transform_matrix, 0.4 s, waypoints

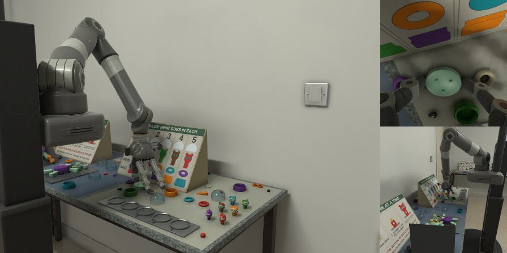R 389 37 24, 0 0 -100, -22 -98 0, 65, tips 0 -45 176, 30 125 157, 0 43 178, -30 124 157. Base. Camera -376 -929 441, 73 67 -15, 67 -74 1
matrix: 0.976 -0.217 0.001 0.389 -0.217 -0.976 0.000 0.037 0.001 0.000 -1.000 0.024; gripper: 0.065; thumb: 0.000 -0.045 0.176; index: 0.030 0.125 0.157; middle: 0.000 0.043 0.178; ring: -0.030 0.124 0.157
base: 0.000 0.000 0.000

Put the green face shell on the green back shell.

matrix: 0.976 -0.217 0.001 0.389 -0.217 -0.976 0.000 0.037 0.001 0.000 -1.000 0.026; gripper: 0.049; thumb: 0.000 -0.041 0.175; index: 0.030 0.115 0.164; middle: 0.000 0.038 0.177; ring: -0.030 0.117 0.163
